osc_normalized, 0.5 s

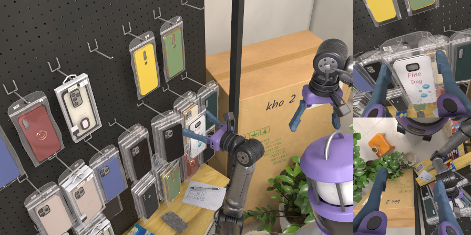R 308 11 706, 0 0 -100, 0 100 0, 100. L 487 321 574, 70 72 -1, 72 -70 0, 97. Camera -409 343 1388, 75 4 -66, -1 -100 -7

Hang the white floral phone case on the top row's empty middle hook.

[0.000, 0.000, 0.000, 0.000, 0.000, 0.000, -1.00, -0.308, 0.307, 0.605, -0.003, 0.004, 0.009, -0.84]
